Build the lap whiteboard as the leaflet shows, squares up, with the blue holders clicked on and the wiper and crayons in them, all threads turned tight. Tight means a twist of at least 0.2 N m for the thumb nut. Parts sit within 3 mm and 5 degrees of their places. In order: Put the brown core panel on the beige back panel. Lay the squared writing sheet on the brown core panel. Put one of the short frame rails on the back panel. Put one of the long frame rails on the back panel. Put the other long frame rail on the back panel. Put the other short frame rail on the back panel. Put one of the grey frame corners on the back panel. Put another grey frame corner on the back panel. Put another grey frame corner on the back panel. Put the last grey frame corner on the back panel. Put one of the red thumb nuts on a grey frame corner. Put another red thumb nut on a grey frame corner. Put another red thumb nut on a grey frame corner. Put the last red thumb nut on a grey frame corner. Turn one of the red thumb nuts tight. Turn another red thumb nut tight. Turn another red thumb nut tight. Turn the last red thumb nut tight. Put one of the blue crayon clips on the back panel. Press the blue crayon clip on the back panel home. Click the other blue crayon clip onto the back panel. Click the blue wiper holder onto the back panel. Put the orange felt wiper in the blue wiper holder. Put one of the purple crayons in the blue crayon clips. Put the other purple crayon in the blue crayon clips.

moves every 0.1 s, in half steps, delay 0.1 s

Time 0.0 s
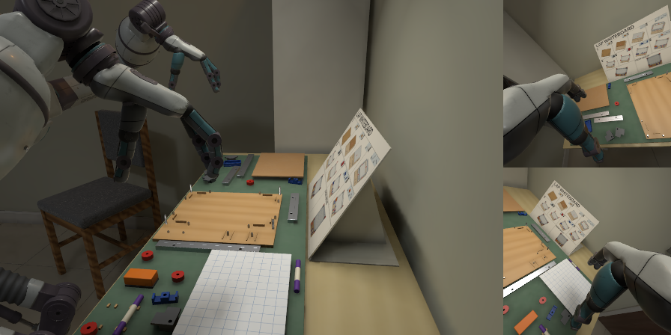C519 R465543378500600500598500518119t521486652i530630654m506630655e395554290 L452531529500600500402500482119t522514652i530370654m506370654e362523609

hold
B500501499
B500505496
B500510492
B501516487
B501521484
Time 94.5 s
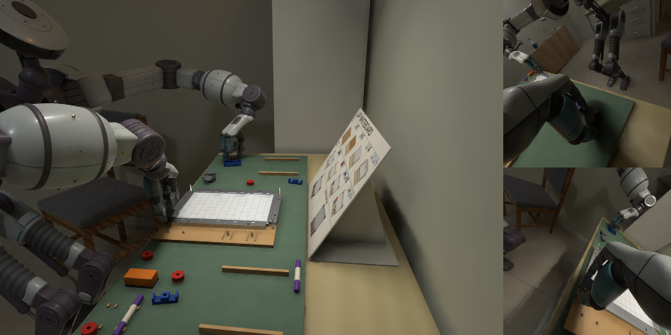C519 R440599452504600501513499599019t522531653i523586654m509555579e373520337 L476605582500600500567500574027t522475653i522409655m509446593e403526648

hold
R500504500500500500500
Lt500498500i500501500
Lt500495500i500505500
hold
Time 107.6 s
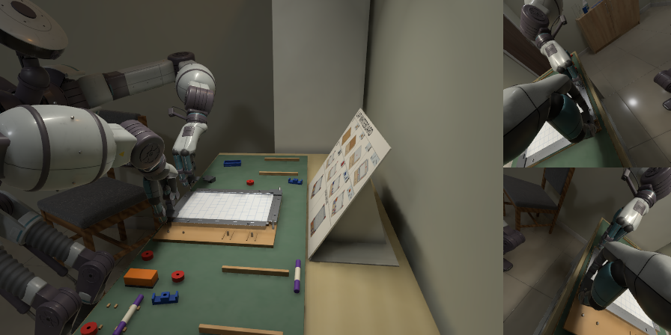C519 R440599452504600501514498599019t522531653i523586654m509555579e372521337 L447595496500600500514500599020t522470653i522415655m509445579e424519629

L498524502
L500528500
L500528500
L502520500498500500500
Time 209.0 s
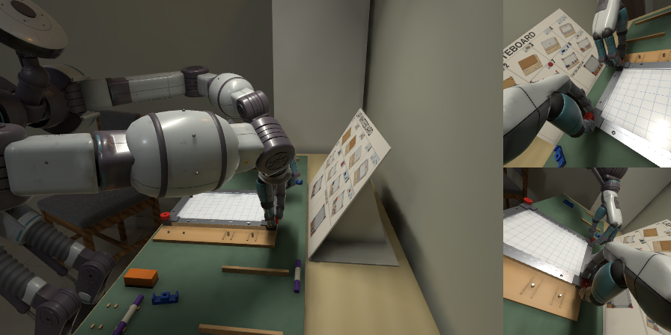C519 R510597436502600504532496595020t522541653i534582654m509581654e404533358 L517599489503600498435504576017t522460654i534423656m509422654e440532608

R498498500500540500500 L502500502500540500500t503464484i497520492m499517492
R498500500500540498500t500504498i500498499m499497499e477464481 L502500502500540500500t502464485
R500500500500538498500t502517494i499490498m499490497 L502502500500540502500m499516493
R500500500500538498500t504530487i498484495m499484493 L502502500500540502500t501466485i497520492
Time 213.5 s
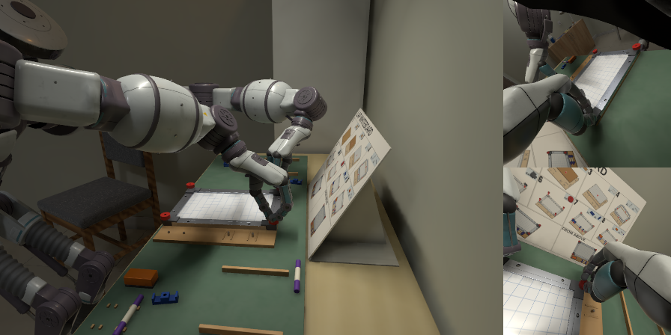C519 R509596438505600499593495464000t518555649i534574652m508567649e408507367 L519598489497600497564504576001t532450651i532428654m508429653e453544574

R505512495498514502500
R505512495498514502500
R505512495498514502500e512496516
R505512495498514500500
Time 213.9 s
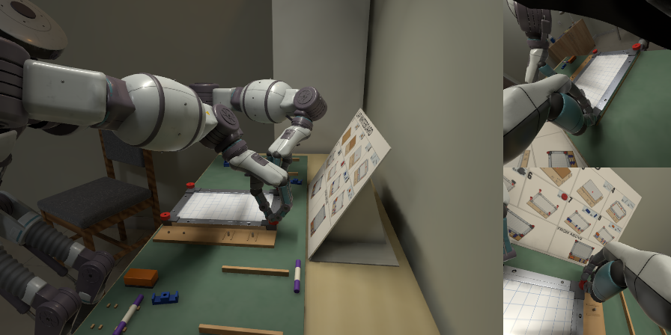C519 R509596438505600499590496456000t518555649i534574652m508567649e409506369 L519598489497600497564504576001t532450651i532428654m508429653e453544574

R505512495498514500500
R505512495498514502500
R505512495498514502500
R505512495498514502500
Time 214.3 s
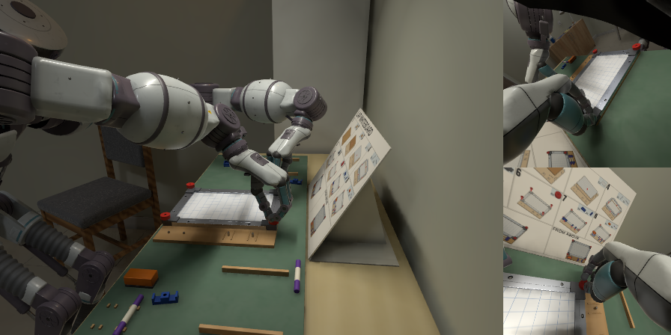C519 R509596438505600499586495448000t518555649i534574652m508567649e411506371 L519598489497600497564504576001t532450651i532428654m508429653e453544574

R505512495498516502500
R505512495498516502500
R503512495498516502500
R505512495498524502500e520502525
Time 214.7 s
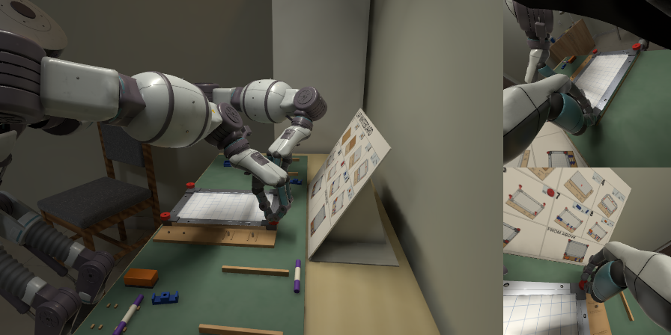C519 R509596439505600499580495441000t517555649i534574652m508567649e413506374 L519598489497600497564504576001t532450651i532428654m508429653e453544574

R505512495498534502500e525500535
R505512495498538502500e528502538
R506512497496536503500e528506538
R505512495496526503500e520506527
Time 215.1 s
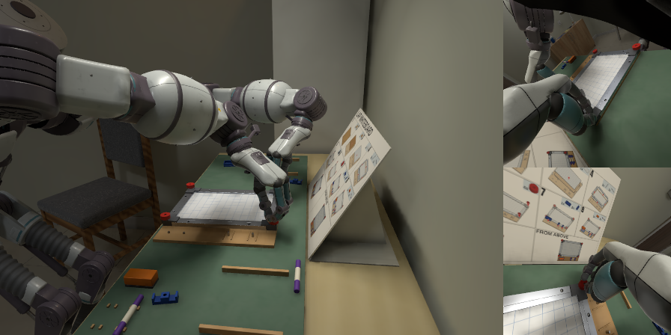C519 R509596439504600498566496425000t516555649i534574652m508567649e417506380 L519598489497600497564504576001t532450651i532428654m508429653e453544574

hold
hold
hold
R504504499500500500500 L504504499500500500500
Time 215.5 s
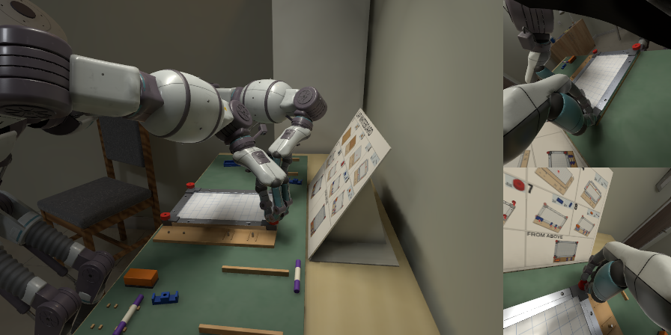C519 R509596439503600497560495420000t516555649i534574652m508567650e418506381 L519598489497600497564504576001t532450651i532428654m508429653e453544574

hold
L502504500
hold
R502502500500500500500 L502502500500500500500
hold
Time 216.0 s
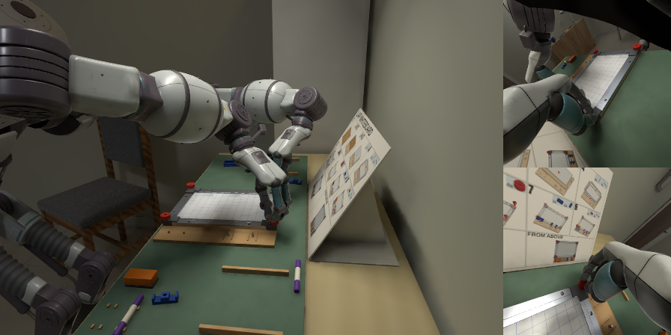C519 R509596439504600497561495421000t516555649i534574652m508568650e418506381 L519598489497600497564504577001t532450651i532428654m508429653e453544574

hold
Rt509522488m500496498
Rt509521489m500497498 Lt496475489i498516494
R504506497500502502500t509516491i498491497m500500499 L500506502t496479491i499513495m499509495
R503510495499504504500t507499499i499498500m500507503 L498510502500504500500t493495498i500503498m500500498
R503512495t506482503i500506501m500514505 L498514502t490511502i501493500m501491501
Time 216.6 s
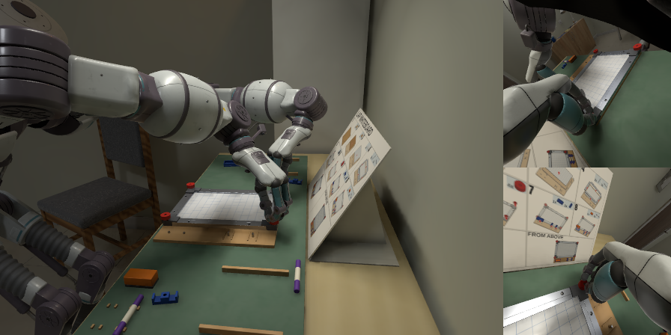C519 R509596438504600497561495421000t516554649i534573652m508568649e418506381 L519598489497600497564504577000t532450651i533428654m508430653e453544574

Rt506478504i500509502m500515506 Lt489516502i501490501m501489502
Rt505478504i500511503m501511504 Lt488519503i501489502m501488503
Rt504480504i500505501m501504501 Lt489519503m500494502
Rt501493502m501500500 Lt494511501i500498500m500499500
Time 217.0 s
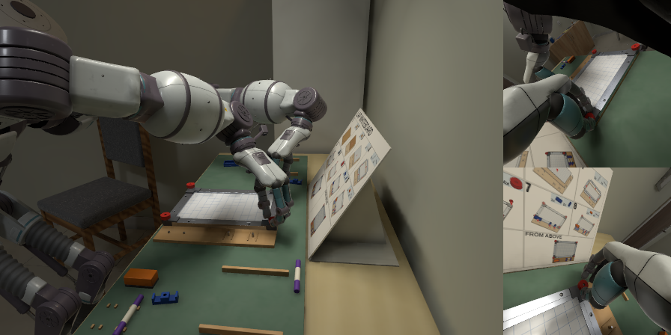C519 R510597438503600497560496420030t522533652i534582655m508583655e418507381 L518599489497600498565504576026t521465653i534418654m509418655e453545574

Rt499502501i500499500 Lt500501500i500501500
R498488500t499505500 Lt503496500
R500474500t499505499
R493460493500502500500 L500490502t502497500
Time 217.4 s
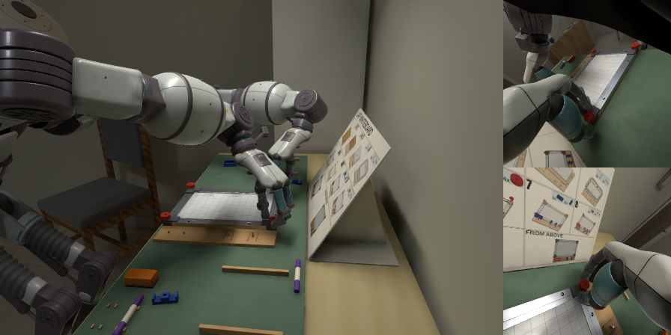C519 R510596438503600497560496420030t522532654i534582655m509583655e418506381 L518599489497600497565504576030t520468653i534418655m509418654e453545574

R481452482500506500500t499502500m500499500e480470485 L500474502
R467458466500510498500e469472470 L505458507500498500500
R455476454500512500500e466482462 L510452517500494500500
R459492455500512500500e471490466 L519462532500488500500
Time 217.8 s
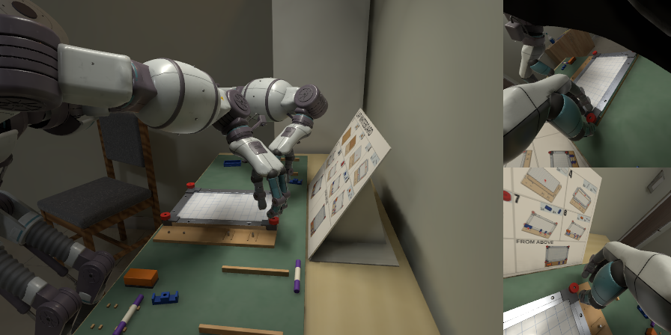C519 R505588433504600496556495417028t521534653i534582655m509582655e412501375 L519593490497600497564504577028t521466653i534419655m509418654e453542575

R473500467500508502500 L525480545500484500500
R488500484498504502500 L523494545500486500500
R495500495498502502500 L517498534498490500500
L508500517500494500500
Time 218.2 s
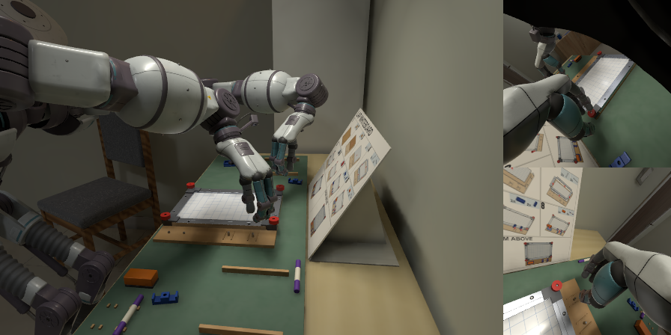C519 R500587427503600496552495414027t521534653i534582655m509582655e409500372 L523589499497600497557504582028t521466653i534419655m509418654e452541580

hold
hold
hold
hold
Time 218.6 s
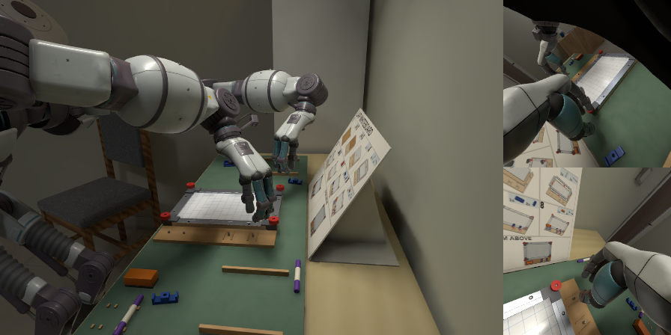C519 R500587427503600496551495414027t521534653i534582655m509582655e409500372 L524589500497600497555504583028t521466653i534419655m509418654e452541580

Lt500501500i499497501m500501499
Lt500512502i498484503m499511493
Lt500529502i495469502m498523471
Lt500541499i492460498m499524453
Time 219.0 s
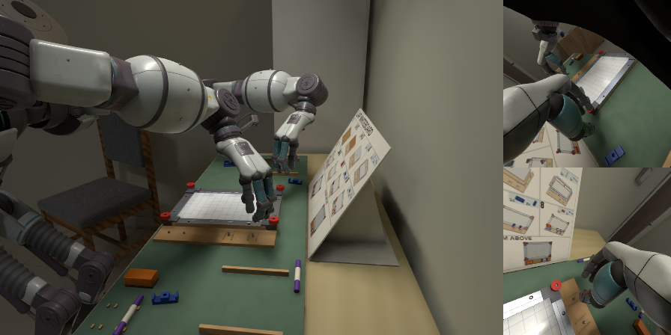C519 R500587427503600496551495414027t521534653i534582655m509582655e410500372 L524589500497600497555504583035t521472655i533409657m508425650e452541580

Lt501533498i494467496m500514452
Lt500522496i494482496m501505472
Li495493498m501502489
Lt500505499m501501493
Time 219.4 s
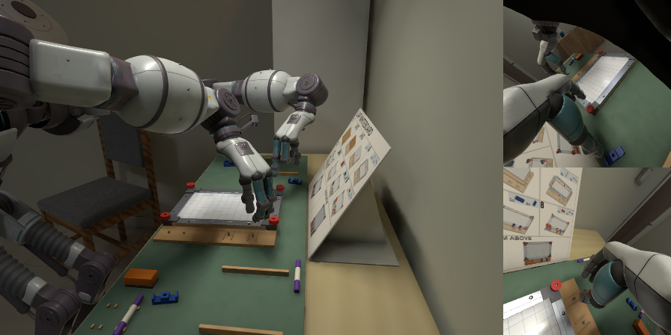C519 R500587427503600496551495414027t521534653i534582655m509582655e410500372 L524589500497600497555504583082t521511653i525371653m508445599e452541580

hold
Rt500498501i500503501m500499499
Rt500487502i498516503m499488490 Lm500500499
Rt500471502i495530502m498477470
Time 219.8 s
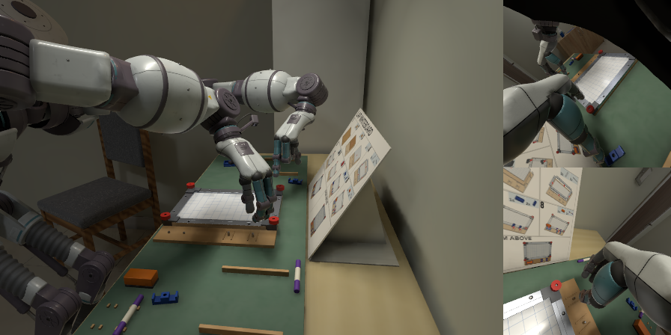C519 R500587427503600496551495414029t521533654i534583655m509581654e410500372 L524589500497600497555504583085t521514652i522372653m509446593e452541580

Rt500460499i491539498m499476452
Rt501467497i494532495m499485455
Rt500478496i495519496m501495469
Ri495508498m502500485
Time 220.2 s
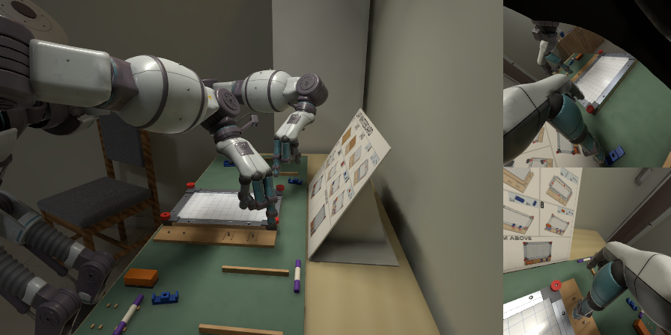C519 R500587427503600496551495414076t522493654i526625654m507555603e410500372 L524589500497600497555504583085t522514652i522372653m509446593e452541580

Rm501500493
Rt500503501 Lt500498501i500501500
R495502493500502500500t500508501i499497501 L502500502t500494501i500504501
R483502480500506500500t500511501i500495501 L505502507500498500500t500491501i500507501
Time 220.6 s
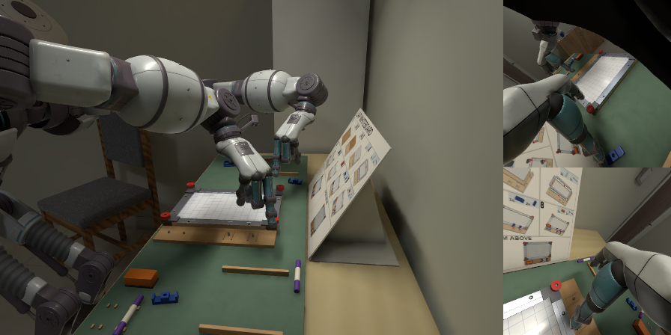C519 R500587427503600496551495414083t521488652i522628653m508555593e409500372 L524589500497600497555504583082t521513652i522375654m509446593e452541580

R468504462502510500500t500511500i500492501 L508504513500496500500t500490501i500506500
R454506446502514500500t500510500i500490501 L509506519500494500500t500490500i500506499e496496513
R442508433502518502500t500510500i500490500e452500448 L511508523502492498500t500490500i500504498
R433508425502520502500t500511500i500489500e446502445 L514510526502490498500t500489500
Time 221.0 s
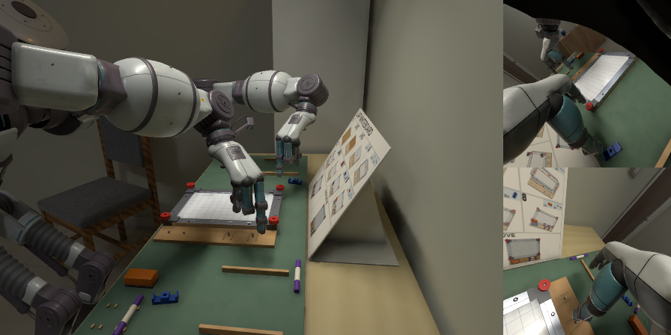C519 R492588419503600497544496410064t521502653i522618655m508555593e402501364 L526590503498600497552504585063t522500653i522387657m509446593e451540582

R430510419502520502500t500511500i500489500e439510440 L515512532502490500500t500489500i500503499
R428510417502522502500t500512500i500489500e435510441 L519514536502488500500t500488500i500506500
R428510417500522502500t500511500i500489500e433522439 L519516538504488497500t500489500i500509500
R428508419500522502500t500510500i500489500e428542433 L517518534504490497500t500490500i500511500
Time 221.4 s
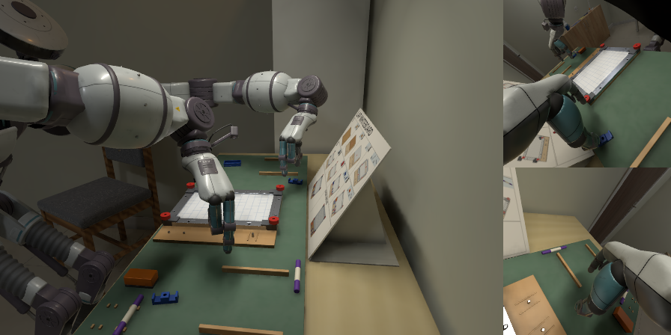C519 R478590402502600499530498405043t521515653i522604655m508555593e388504351 L530593510498600499545502589047t522487653i522392655m509446593e450541586

R428512417503522504500t500508500i500489500 L514520528502492500500t500491500i500511500
R432512417503522504500t500508500i500489500 L511520521502492500500t500491500i500511500
R439516428500520502500t500509500i501489500 L508520515t500492500i500511500
R449520443500516502500t500509500i501489500 L503518510t500491500i501511500
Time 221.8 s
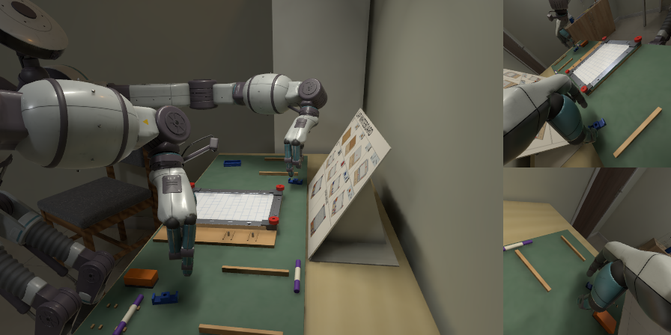C519 R463592386501600500515500401026t521526653i522591655m508554593e373512339 L532597515499600500540500592029t522476653i522406655m509446593e449543588

R464524463500510502500t500510500i501494500e465516479 L503514504t500491500i501511500
R483524480500506502500t500503500i500495500e484508490 L502508502t500491500i501506500
R495516495t500504500i500496500 Lt500497500i500506500
R500510498t501503499i501494499 L500504502500498500500t500497500i500504500
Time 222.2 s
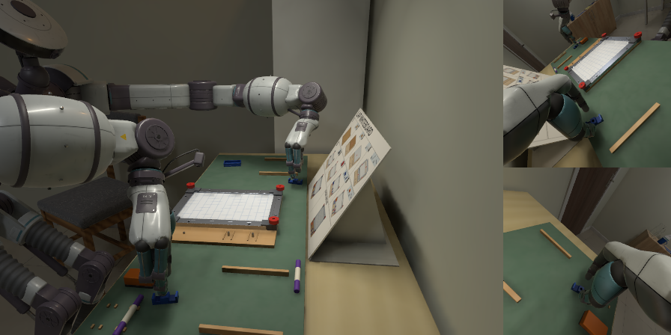C519 R457597379501600501509501400013t521535653i523582655m508554593e368515336 L533599516499600501540500592014t522466653i523417655m509446593e449544587

Rt501514496i502484496m500500497 L500502500t500493498i501510498m500500499
Rt500501500i500498500m500500501 Lt500499500i500501500m500500501
R500500500t500507498i501494498m500500498 Lt500499500i500499500
Rt499494502i498509502m500500502 Lt500502501m500500501
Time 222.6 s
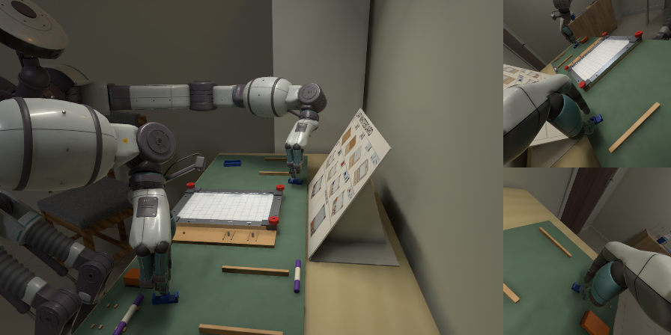C519 R457597379500600500509500400001t522542652i524573653m508554592e369515336 L533600516499600501539500592007t522462653i524423654m509446593e449544588

Ri499506501
R500510500 L500504500
R498524498500500498500 L498510500
R498532498 L498520500500498498500
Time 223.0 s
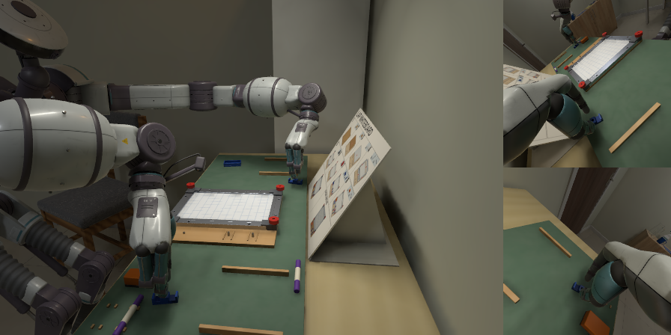C519 R457599379500600500509500400009t521538653i523579655m508555593e369516336 L533600516499600500539500592010t521463653i523421655m509446593e449544588

R498528500 L498526500
R500518500e504502501 L498524500
Re502498502 L500516498
R500500500 L502508498
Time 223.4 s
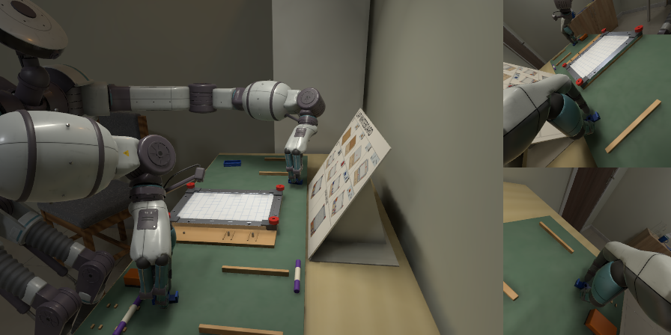C519 R457604379501600500509500400009t521537653i523579655m508555593e369517336 L532605516500600500538500592010t522463653i523421655m509446593e449546589

L500506500
hold
hold
Rt501501500
Rt500504500i500497500
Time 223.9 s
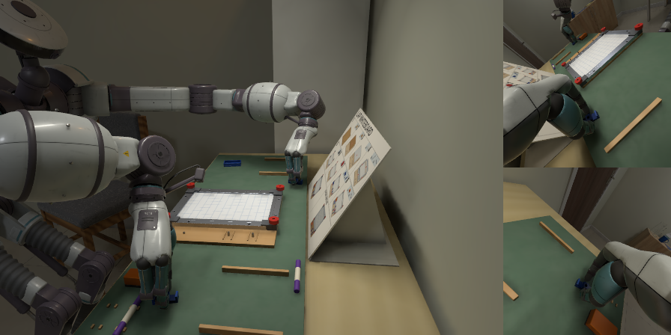C519 R457604379501600500509500400009t521537653i523579655m508555593e369517336 L532605516500600500538500592010t521463653i523421655m509446593e449547589

Rt500505500i500496500
Rt500505500
Rt500505500i500496500
Rt500501500i500499500
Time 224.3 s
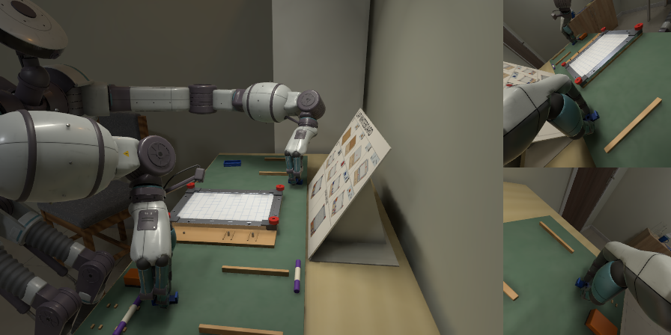C519 R457604379501600500509500400003t521541653i524576655m508555593e369517336 L532606516500600500538500592010t521463653i523421655m509446593e449547589

Rt501503499i501496499m500500499
Rt501507498i501493498m500499496
Rt501509497i501492497
R500490500m500500496
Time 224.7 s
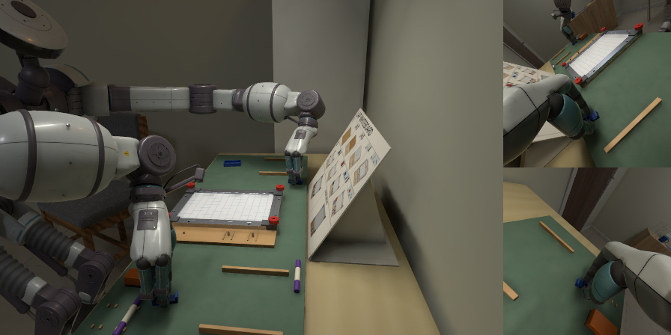C519 R457604379501600500509500400002t521542653i524575655m509554591e369517336 L532606516500600500538500592010t521463653i523421655m509446593e449547589

R500474500t501509497i502491497m500500496
R508456513500492500500i501491498m500500496
R517446534500476500500m500500496e503472508
R532456566500454502500
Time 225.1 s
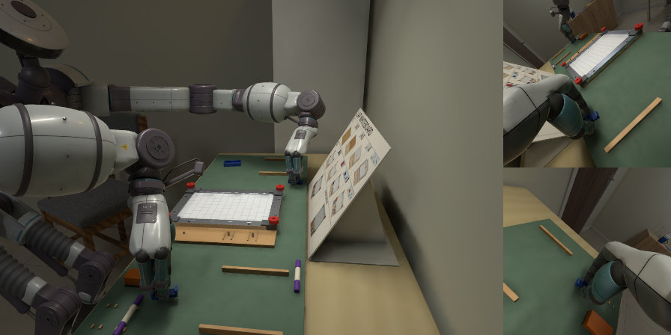C519 R458598380501600500513500401001t521543653i524574655m509554586e369514337 L532605516500600500538500592010t522463653i523421655m509446593e449547589

R546476596500432502500m500500496e526498512
R557494615500418500500 L500500500
R559502619502412500500m500500496
R560500621502412500500e533500516
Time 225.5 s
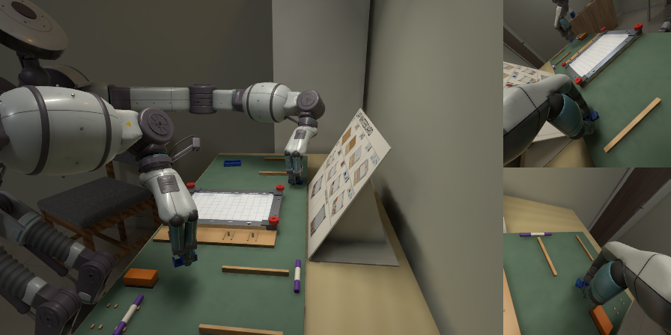C519 R467593400500600499558500418001t521543653i524574655m509554582e376513340 L532606516500600500538500592010t522463653i523421655m509446593e449547589

R557500619504414497500e533496520
R554502613504418497500m500502498e536496523
R551508602504424497500e533500522
R537516576504444499500
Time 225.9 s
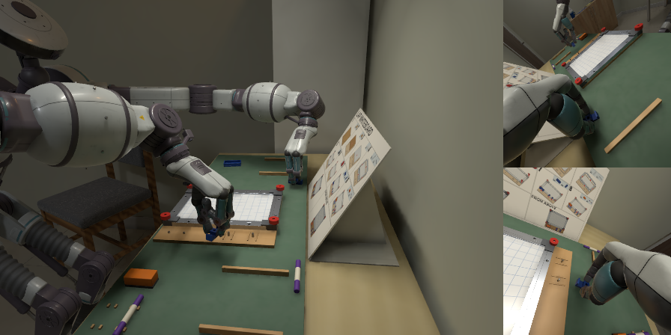C519 R479593424499600499594500465002t521543653i524574655m509555579e385512346 L532605516500600500538500592010t522463653i523421655m509446593e449547589

R520522542504470497500
R506520517504488497500
R503512504504494497500
R502506500
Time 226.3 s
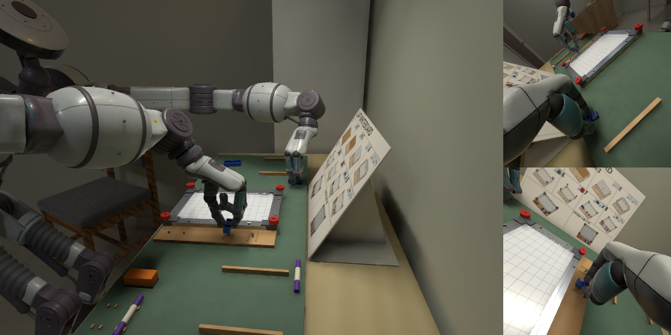C519 R483597432500600499599500485002t521543653i524574655m509556578e387514347 L532606516500600500538500592010t522463653i523421655m509446593e449547589

R500504500502500500500
hold
hold
hold
